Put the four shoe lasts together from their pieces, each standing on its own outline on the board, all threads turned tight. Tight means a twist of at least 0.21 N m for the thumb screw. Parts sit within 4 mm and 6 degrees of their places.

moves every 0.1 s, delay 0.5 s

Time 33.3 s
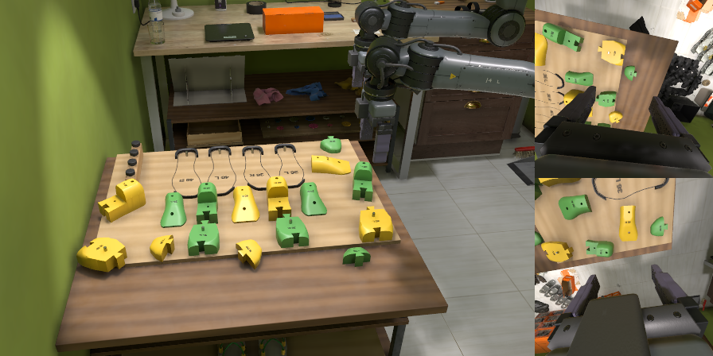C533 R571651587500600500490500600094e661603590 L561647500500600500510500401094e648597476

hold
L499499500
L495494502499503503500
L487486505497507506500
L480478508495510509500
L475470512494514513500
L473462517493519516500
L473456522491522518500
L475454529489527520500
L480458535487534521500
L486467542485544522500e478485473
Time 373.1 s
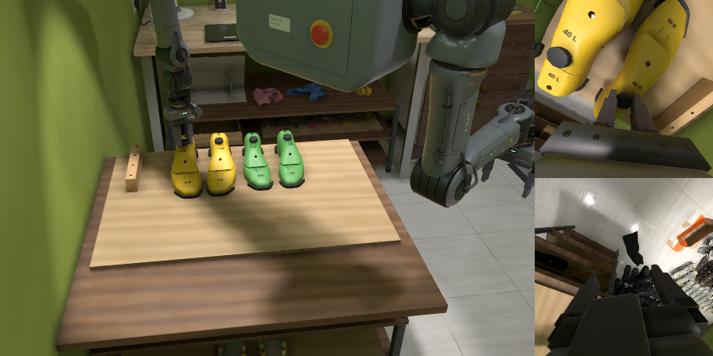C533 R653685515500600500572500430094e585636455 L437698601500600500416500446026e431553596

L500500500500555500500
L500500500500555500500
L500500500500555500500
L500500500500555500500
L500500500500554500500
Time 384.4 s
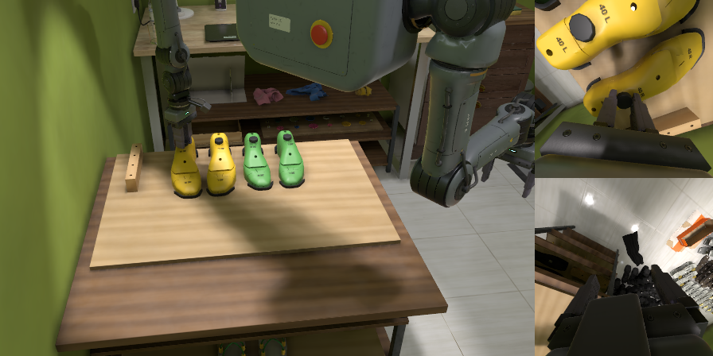C533 R653685515500600500572500430094e585636455 L437699601500600500446500416026e433553598

hold
L500500500500496500500
L500500500500477500500
L500500500500456500500
L500500500500447500500
L500500500500445500500
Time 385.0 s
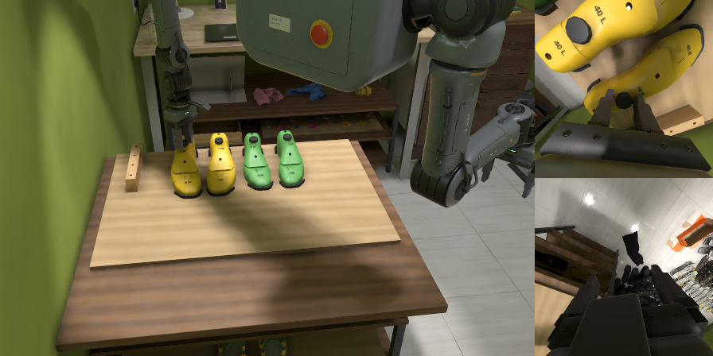C533 R653685515500600500572500430094e585636455 L437699601500600500445500417036e433553598

L500500500500445500500
L500500500500445500500
L500500500500445500500
L500500500500446500500
L500500500500446500500
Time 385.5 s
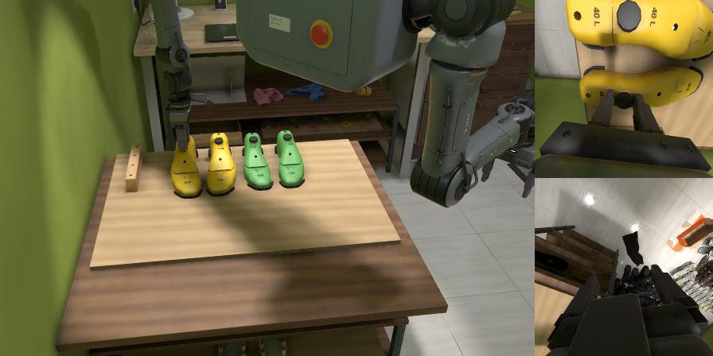C533 R653685515500600500572500430094e585636455 L437699601500600500518500402035e433553598

L500500500500445500500
L500500500500445500500
L500500500500445500500
L501500500500445500500
L501500500500445501500
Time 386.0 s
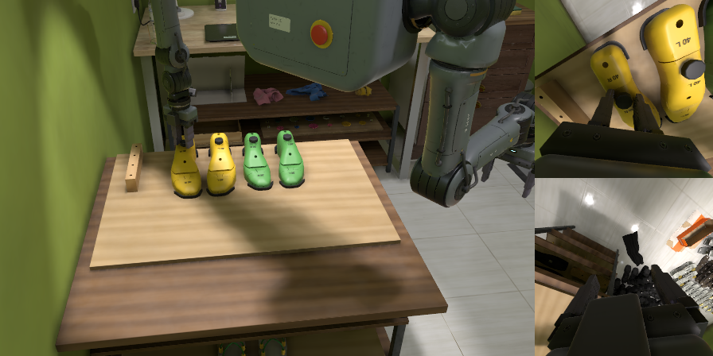C533 R653685515500600500572500430094e585636455 L437699601500600500590500456035e432553598

L500500500500445501500
L499500500500446500500
L499500500500446500500
L500500500500445500500
L501500500500445500500
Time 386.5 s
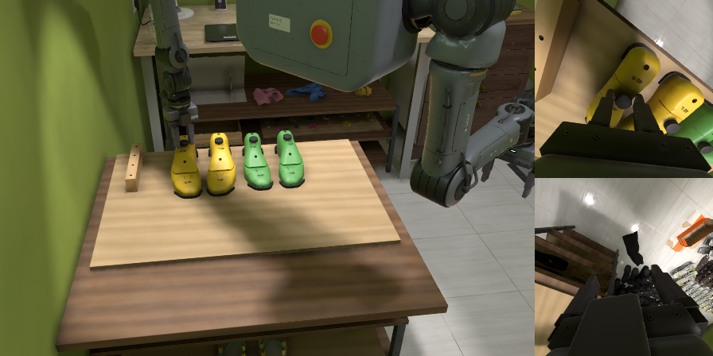C533 R653685515500600500572500430094e585636455 L437699601500600500583500556035e432553598

L501500500500445500500
L500500500500445500500
L500500500500445500500
L500500500500446500500
L500500500500446500500
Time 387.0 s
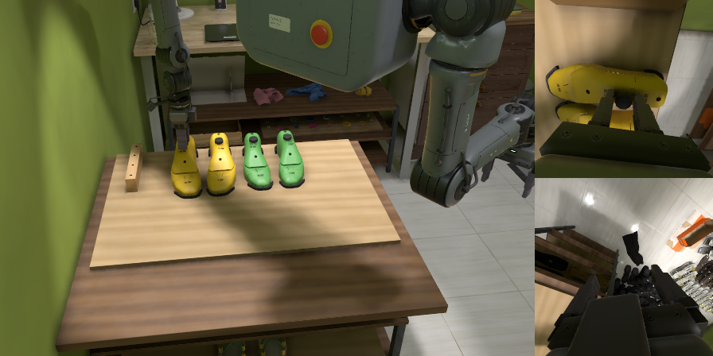C533 R653685515500600500572500430094e585636455 L437699601500600500493500600035e432553598

L500500500500445500500
L500500500500445500500
L500500500500445500500
L500500500500449500500
L500500500500469500500
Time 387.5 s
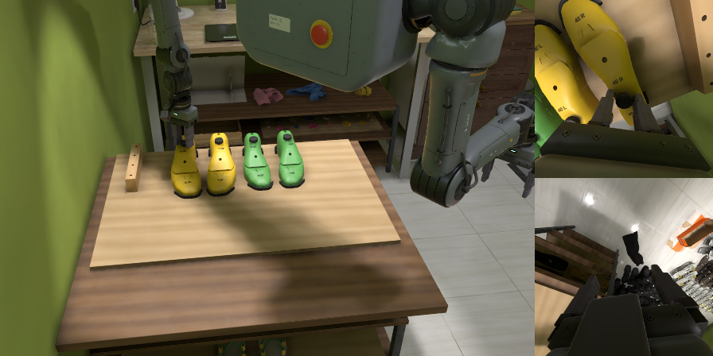C533 R653685515500600500572500430094e585636455 L437699601500600500406500535035e432553597

L500500500500489500500
hold
hold
L500500500500501500465
hold
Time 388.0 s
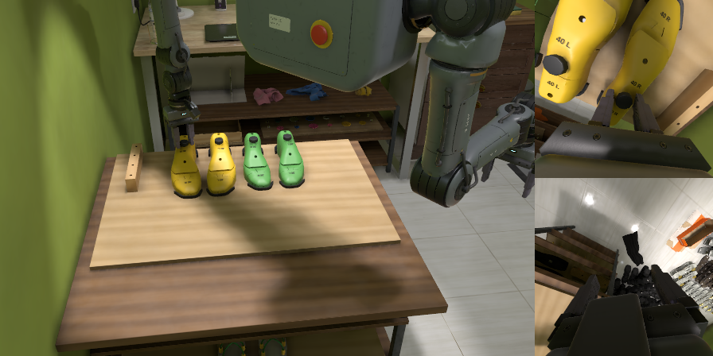C533 R653685515500600500572500430094e585636455 L437699601500600500413500450035e432553597

hold
hold
hold
hold
L500500500500504500500
L500500500500523500500
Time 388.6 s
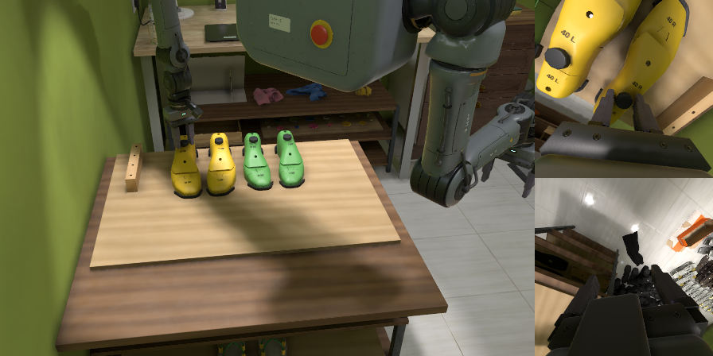C533 R653685515500600500572500430094e585636455 L437699601500600500415500447035e432553597

L500500500500544500500
L500500500500553500500
L500500500500554499500
L500500500500555499500
L500500500500555500500
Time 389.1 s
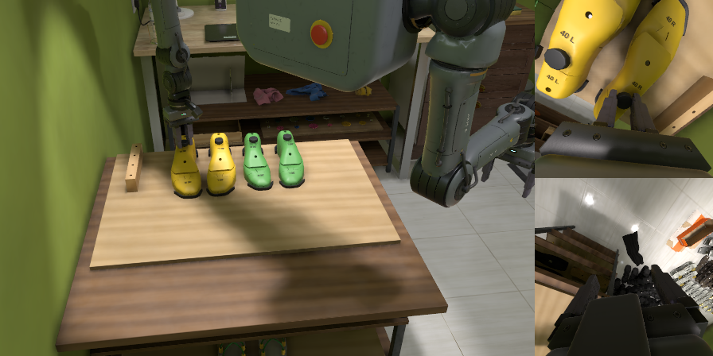C533 R653685515500600500572500430094e585636455 L437699601500600500412500453026e432553597

L500500500500555500500
L500500500500555500500
L500500500500555500500
L500500500500555500500
L500500500499555500500
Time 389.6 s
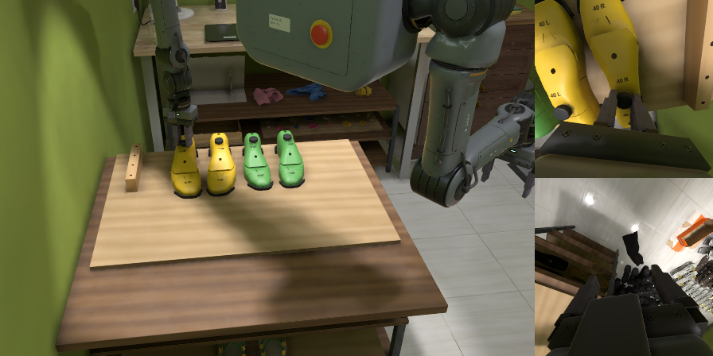C533 R653685515500600500572500430094e585636455 L437699601500600500409500540026e432553597

L500500500499555500500
L500500500500555500500
L500500500500554500500
L500500500500555500500
L500500500500555500500
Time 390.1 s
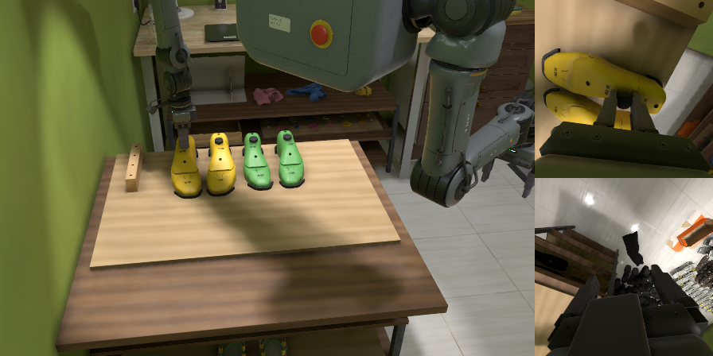C533 R653685515500600500572500430094e585636455 L437699601500600501489499599026e432553598

L500500500500555500500
L500500500500555500500
L500500500500555500500
L500500500500555500500
L500500500500555500500
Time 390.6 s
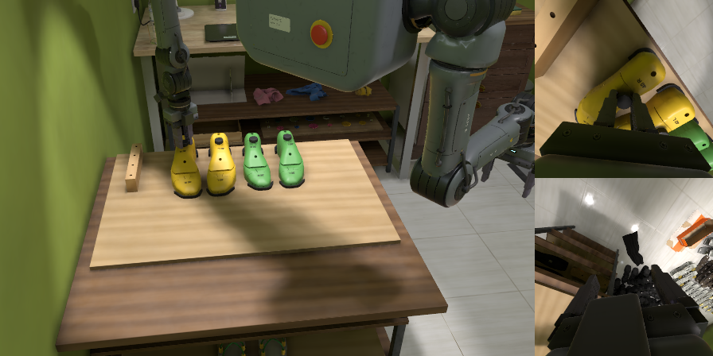C533 R653685515500600500572500430094e585636455 L437699601500600501586500550026e432553598

L500500500500555500500
L500500500500555500500
L500500500500555500500
L500500500500555500500
L500500500500555500500
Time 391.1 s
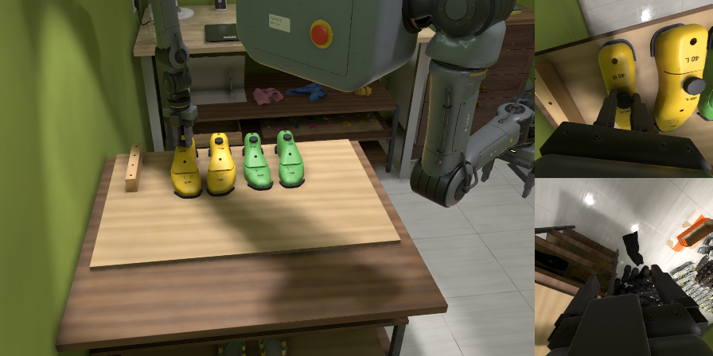C533 R653685515500600500572500430094e585636455 L437699601500600500587500450026e433553598

L500500500500555500500
L500500500500551500500
L500500500500531500500
L500500500500511500500
hold
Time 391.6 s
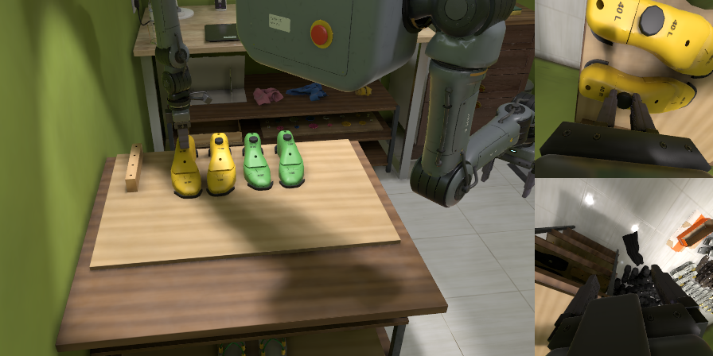C533 R653685515500600500572500430094e585636455 L437699601500600500511500401026e433553598

hold
L500500500500500500510
L500500500500500500509
hold
hold
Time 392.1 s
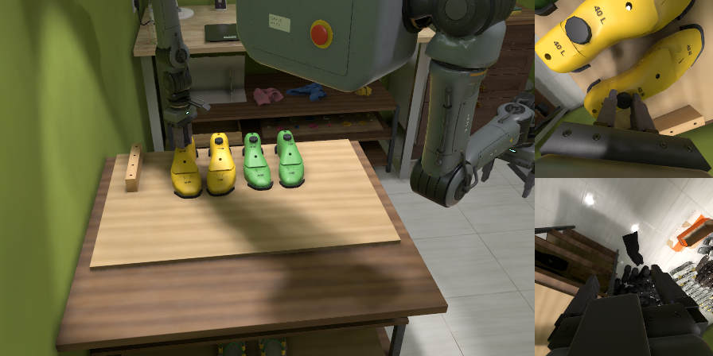C533 R653685515500600500572500430094e585636455 L437699601500600500444500417026e433553598

L500499500500496500500
L500495500500476500500
L500492500500455500500
L500491500500446500500
L500491500500449500500
L500494500500468500500
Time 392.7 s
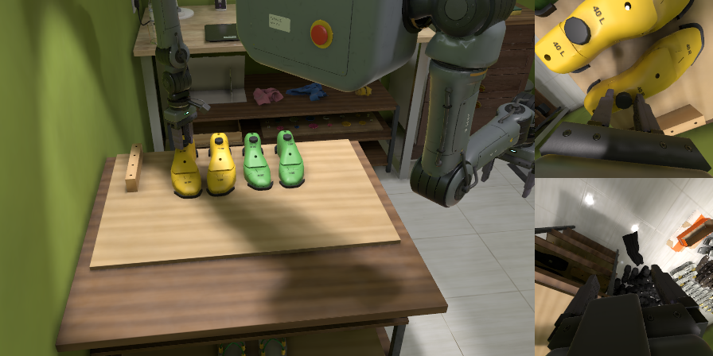C533 R653685515500600500572500430094e585636455 L437699601500600500444500417035e433553598

hold
L500500500500498500500
hold
hold
L500500500500477500475
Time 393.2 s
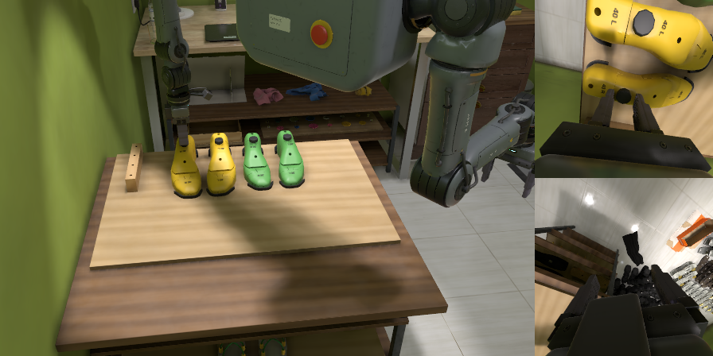C533 R653685515500600500572500430094e585636455 L437695601500600500521500402035e434549599

L500500500500453500500
L500501500500445500500
L500501500500444500500
L500500500500444500500
L500499500500445500500
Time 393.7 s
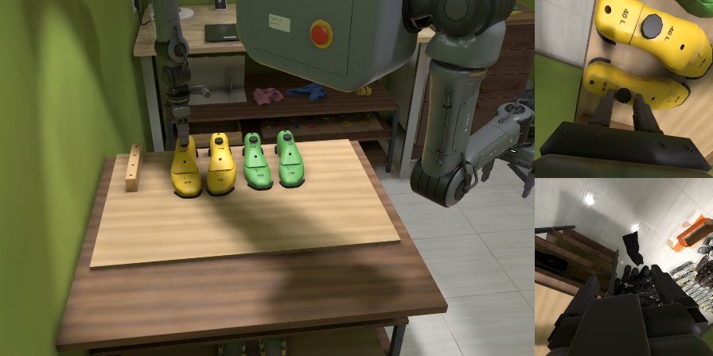C533 R653685515500600500572500430094e585636455 L437694601500600500539500408035e434549599

L500500500500445500500
L500500500500444500500
L500500500500444500500
L500500500500448500500
L500500500500468500500
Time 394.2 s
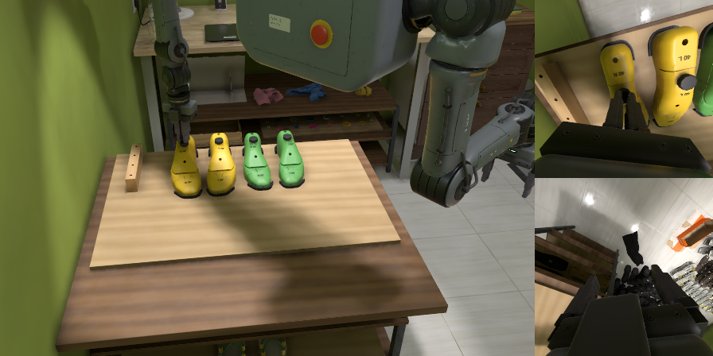C533 R653685515500600500572500430094e585636455 L437695601500600500598500479010e433549599

L500500500499489500500
hold
L500500500500500500500
hold
L500503499
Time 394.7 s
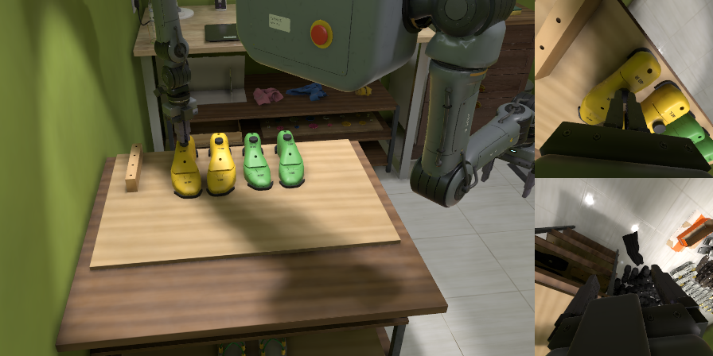C533 R653685515500600500572500430094e585636455 L437695601500600501571499570010e433549598

L500506500500504500500
L500505500500524500500
L500505500500545500500
L500505500500555500500
L500505500501557500500
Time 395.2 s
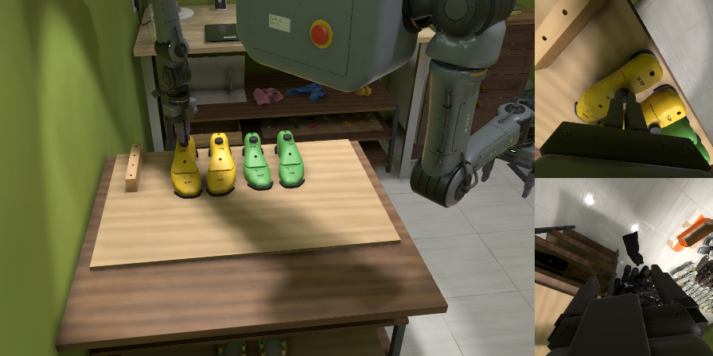C533 R653685515500600500572500430094e585636455 L437695601500600500568500573010e433549598

L500506500501557500500
L500507500500557500500
L500508500500557500500
L500510500500557500500
L500511500500557500500
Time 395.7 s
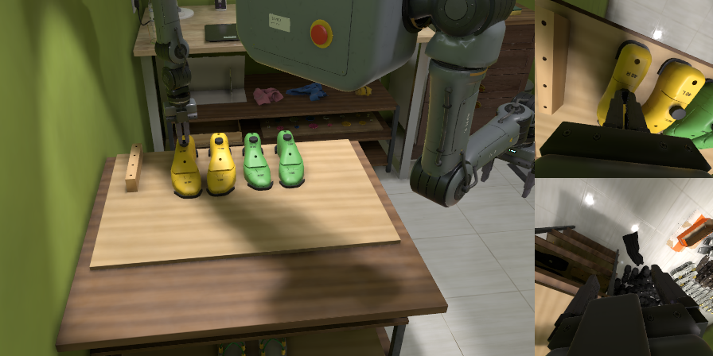C533 R653685515500600500572500430094e585636455 L437695601500600500599500515010e433550598

L500513500500556500500
L500513500500548500500
L500513500500539500500
L500513500500536500500
L502513498500536500500
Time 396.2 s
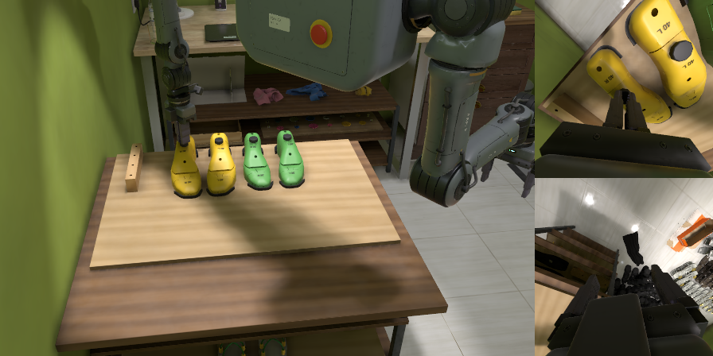C533 R652685515500600500572500430094e585636455 L437695601500600500551500414010e433550599

L503513497500536500500
L502513497500533500500
L502513497500521500500
L502513497
hold
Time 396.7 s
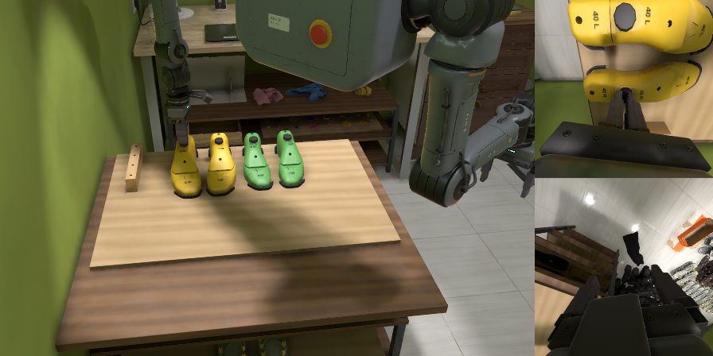C533 R652685515500600500572500430094e585636455 L436695602500600500478500403010e433550599

hold
L502506496500502500540
L502498496500502500540
R501499499e499500500 L502489497499501500540e500488499
Re500499500 L500480500500500500540
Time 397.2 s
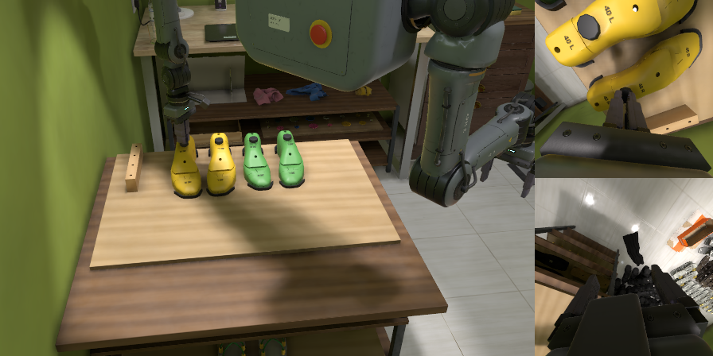C533 R652685515500600500572500430094e585636455 L436696602500600500449500414010e434550599

L500472502501500500540
L499467500500500500540
L500472500499500500530
L500481500
L500491499
hold
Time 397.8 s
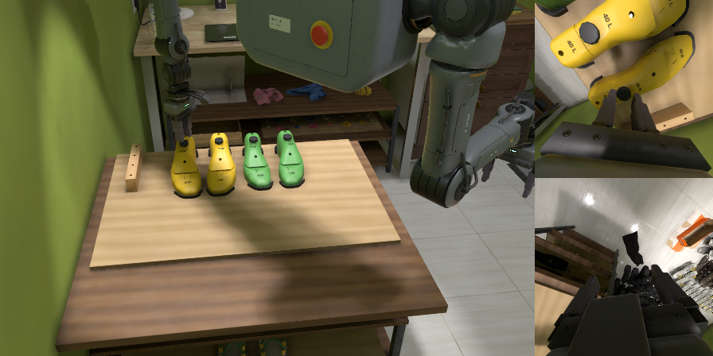C533 R652684515500600500572500430094e585636455 L437689601500600500448500414043e435542599

hold
hold
L500500500
hold
hold
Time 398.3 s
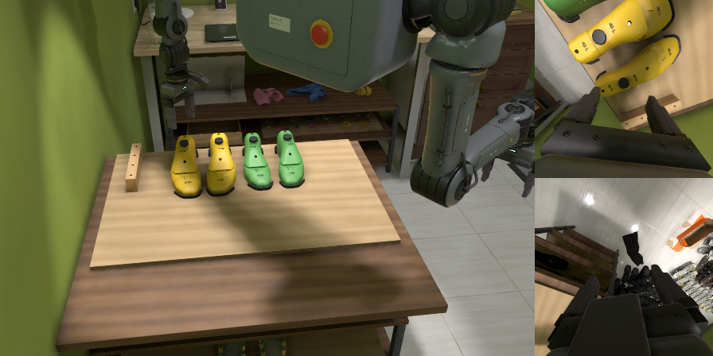C533 R653684515500600500572500430094e585636455 L437678601500600500448499414079e437533600

hold
hold
hold
hold
hold
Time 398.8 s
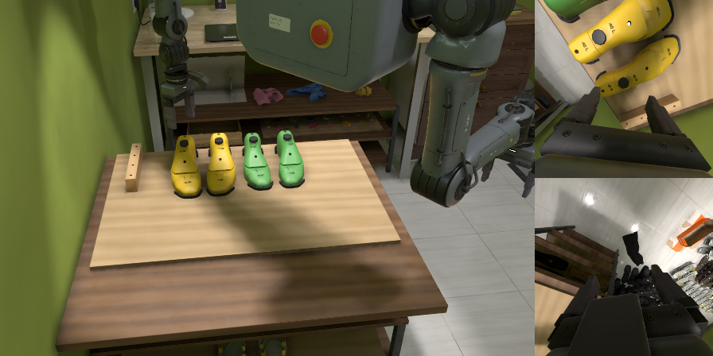C533 R653684515500600500572500430094e585636455 L437678601500600499448499414079e437533600

hold
hold
hold
hold
hold
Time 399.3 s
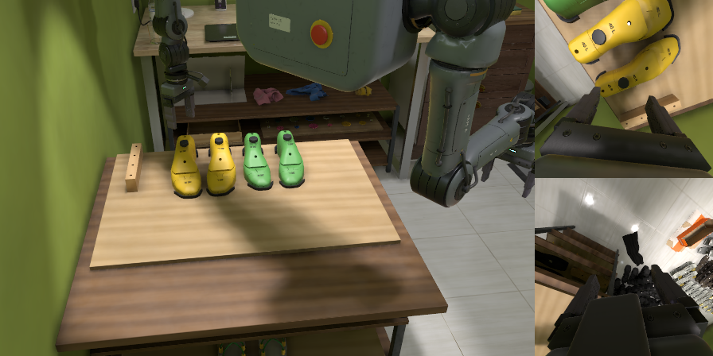C533 R653684515500600500572500430094e585636455 L437678601500600499448499414079e437533600

done
